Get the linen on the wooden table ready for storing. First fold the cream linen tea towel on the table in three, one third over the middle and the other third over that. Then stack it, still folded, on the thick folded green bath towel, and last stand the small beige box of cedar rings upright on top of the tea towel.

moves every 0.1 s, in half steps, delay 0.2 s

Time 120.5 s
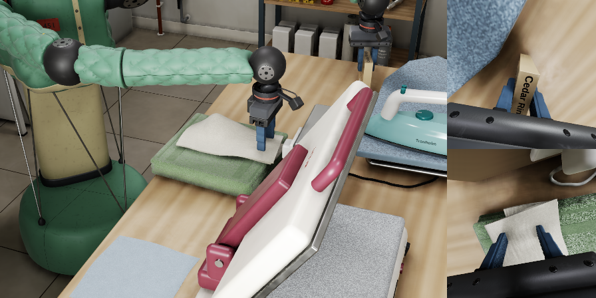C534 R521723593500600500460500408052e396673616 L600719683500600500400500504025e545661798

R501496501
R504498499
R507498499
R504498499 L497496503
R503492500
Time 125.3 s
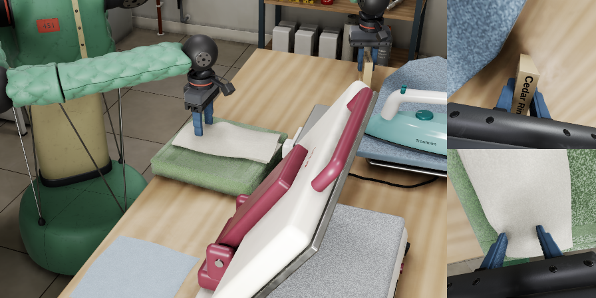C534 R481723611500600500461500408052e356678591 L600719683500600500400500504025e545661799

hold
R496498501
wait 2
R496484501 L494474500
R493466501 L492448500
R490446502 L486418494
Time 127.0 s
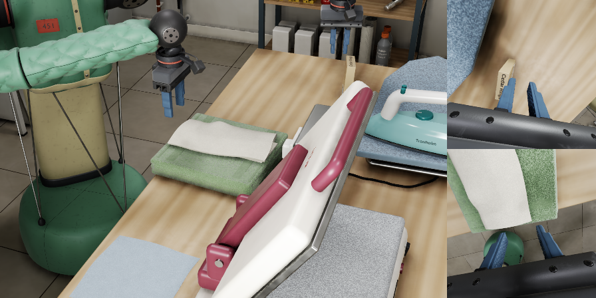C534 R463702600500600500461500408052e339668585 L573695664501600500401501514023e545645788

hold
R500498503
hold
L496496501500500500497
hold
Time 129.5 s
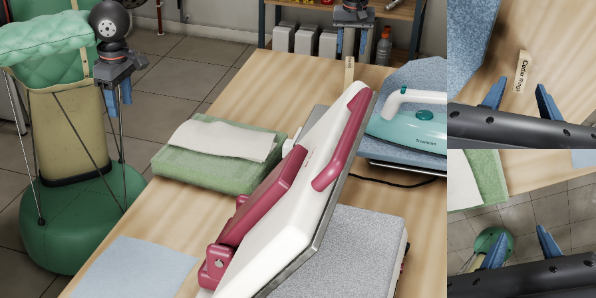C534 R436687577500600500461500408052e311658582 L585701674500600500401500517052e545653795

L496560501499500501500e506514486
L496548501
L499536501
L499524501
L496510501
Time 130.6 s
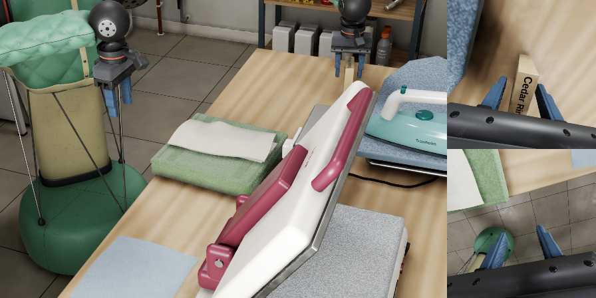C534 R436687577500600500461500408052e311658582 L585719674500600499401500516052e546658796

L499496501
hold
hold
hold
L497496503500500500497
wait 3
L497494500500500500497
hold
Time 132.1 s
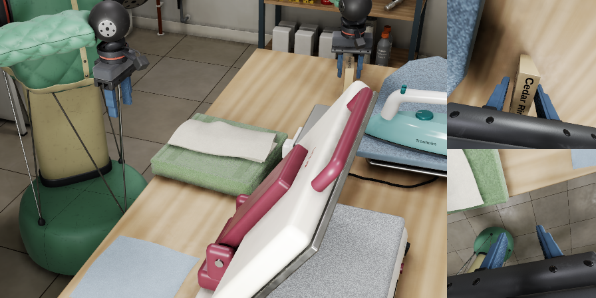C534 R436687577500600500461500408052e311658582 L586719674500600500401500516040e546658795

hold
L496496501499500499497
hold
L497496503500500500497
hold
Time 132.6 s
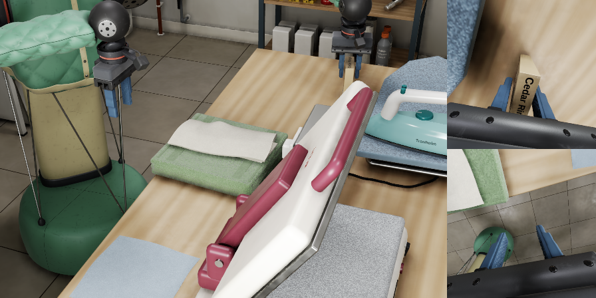C534 R436687577500600500461500408052e311658582 L586719674500600499401500516034e546658795

L497494500500500500497
hold
L496496501500500500497
L497496503
L497496503500500500497
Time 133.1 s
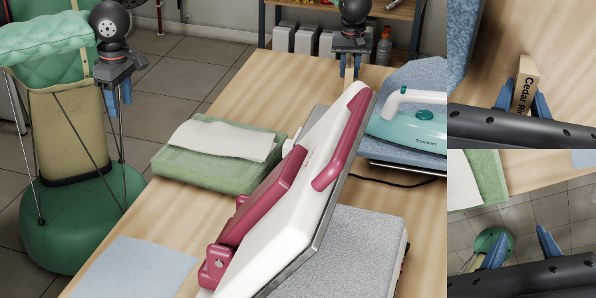C534 R436687577500600500461500408052e311658582 L586719674500600500401500516025e546658795

hold
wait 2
L491476497
L486452492
L479428485
L469420478
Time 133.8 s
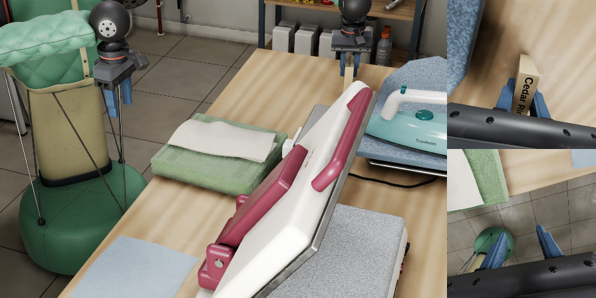C534 R436687577500600500461500408052e311658582 L585717674500600500401500516025e545658795

L452422464500502500500
L436434448500504500500e499450446
L423454436500506500500e499450435
L417476433500506500500e499452429
L413484429500506500500e496450426
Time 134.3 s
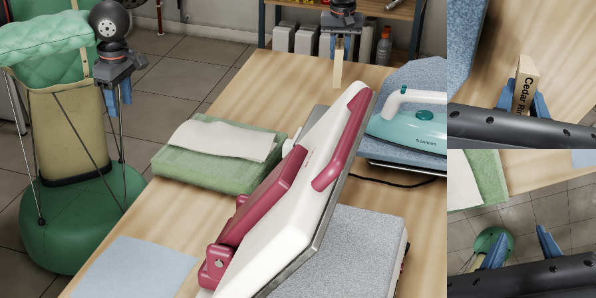C534 R436687577500600500461500408052e311658582 L574699664500600499402500518025e545649790

L412486430500506500500e495452422
L413488432500506500500e494456421
L414486430500506500500e491458418
L414486430499508501500
L412486430499508501500
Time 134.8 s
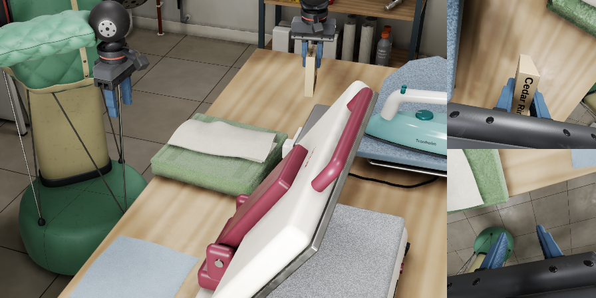C534 R436687577500600500461500408052e311658582 L553697646501600500403501523025e544637774

L413488432500506500500
L414486430500506500500
L414486430500506500500e479472407
L413488429499506501500
L414488433499506501500
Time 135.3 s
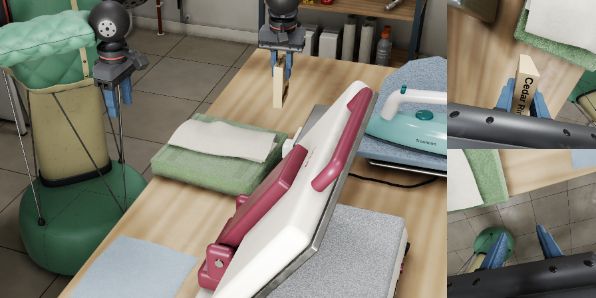C534 R436687577500600500461500408052e312658582 L531694627500600500404500529025e540626755

L414486433500508500500
L419486434499506499500
L420488436499506499500e468488407
L430500446500506500500
L442512454
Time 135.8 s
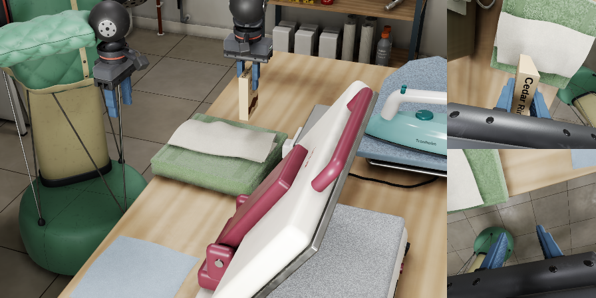C534 R436687577500600500461500408052e312658582 L509692608501600500406501534025e532617734

L460526469499502501500
L476538482
L491538494
L496532499
L497520503
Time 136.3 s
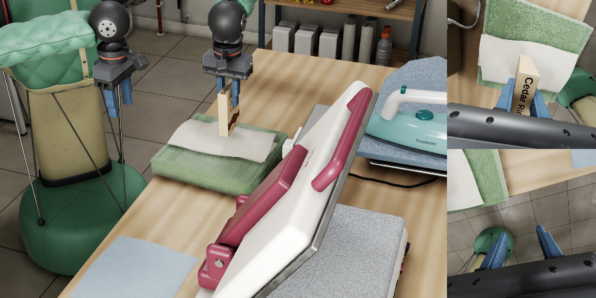C534 R436687577500600500461500408052e312657582 L498698599500600500407500537025e528617721

L496512501
hold
hold
hold
L497498503
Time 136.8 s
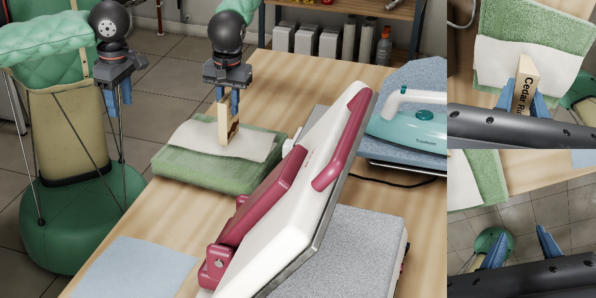C534 R436687577500600500461500408052e312657582 L498703599500600500407500537025e528619720

L499500501
hold
hold
L496496501
hold
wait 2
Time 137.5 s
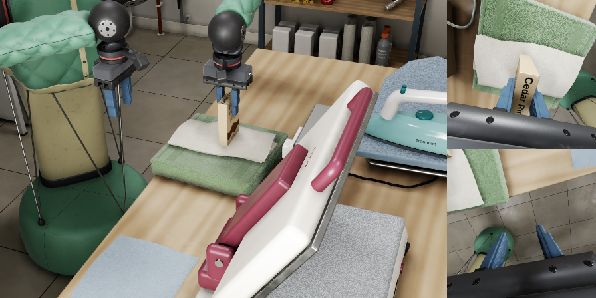C534 R436687577500600500461500408052e312657582 L498704599500600500407500537025e528619720

L499498501
L499500501
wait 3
L496498501500500500524
hold
hold
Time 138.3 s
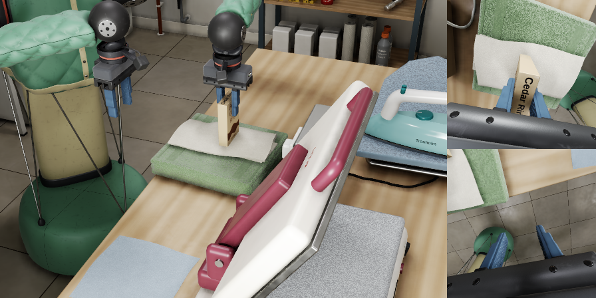C534 R436687577500600500461500408052e312657582 L498704599500600500407500537025e528619720

L499496501
hold
hold
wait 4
L496474501
L496446501
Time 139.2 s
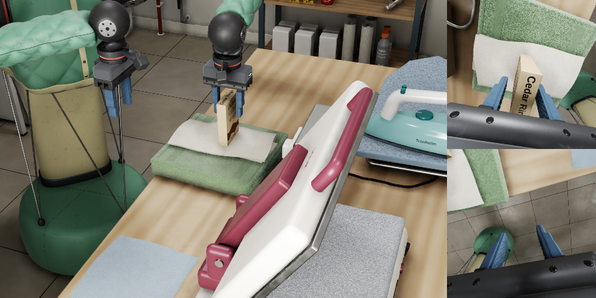C534 R436687577500600500461500408052e312657582 L498704599500600500407500537049e528619720

L497416500
L499400504e487478499
L502394521e493480513
L506406542e502484530
L513432572e516494555
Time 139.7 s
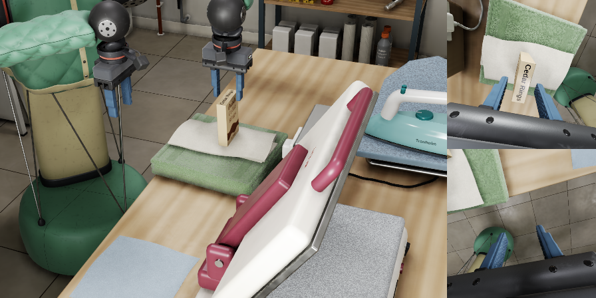C534 R436687577500600500461500408052e312657582 L498690599500600500407500537049e526614722

L519462597e526506576
L524482613e533518589
L522484614e532524590
L521484613e531530592
L521486610501500499500e526536590
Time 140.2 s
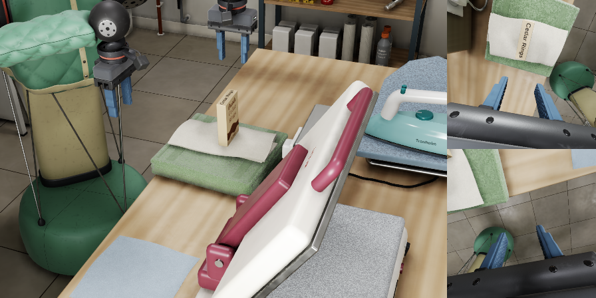C534 R436687577500600500461500408052e312658582 L502675618500600499407500537049e531612742

L519488606e523540585
L518488599
L515488588
L513490572
L509492554
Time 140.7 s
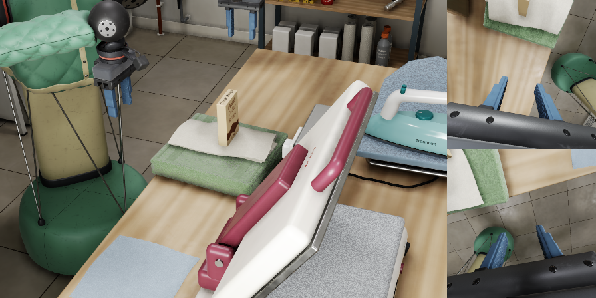C534 R436687577500600500461500408052e312658582 L508672646500600499407501537049e538622770

L505492538
L502494521
hold
hold
hold
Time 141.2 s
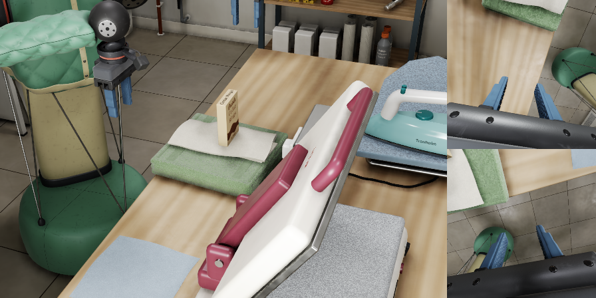C534 R436687577500600500461500408052e312658582 L511671659500600500407500537049e540628782

hold
hold
L497496503
hold
hold
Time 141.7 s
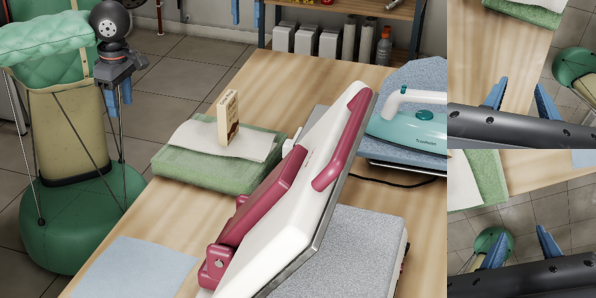C534 R436687577500600500461500408052e312658582 L511671659500600500407500537049e540628782

hold
hold
hold
hold
hold
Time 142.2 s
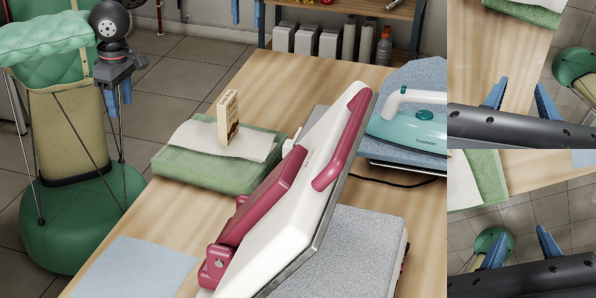C534 R436687577500600500461500408052e312658582 L511671659500600500407500537049e540628782

done
